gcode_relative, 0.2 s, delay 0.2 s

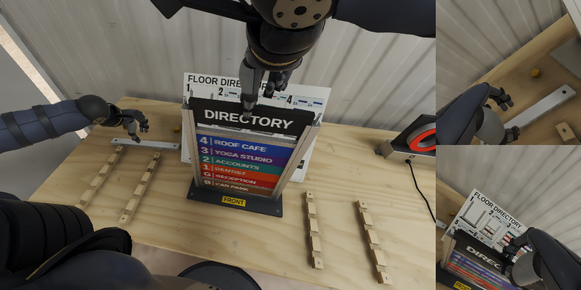R 383 81 340, 0 2 -100, 98 18 0, 6, tips 16 34 124, 25 55 126, 9 55 125, -9 34 65, -21 40 53. L 433 469 61, 0 0 -100, -96 -28 0, 37, tips 15 -21 124, 24 -73 125, 6 -73 125, -10 -40 66, -21 -39 60. Base. Head 23 50. Camera 121 30 543, 59 25 -76, 39 -92 0

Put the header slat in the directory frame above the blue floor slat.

T1 G91 G1 X0.0 Y0.3 Z-7.4 A0.0 B0.0 C0.0 S0.0
T2 G91 G1 X0.0 Y0.0 Z0.0 A0.0 B0.0 C0.0 S36.6
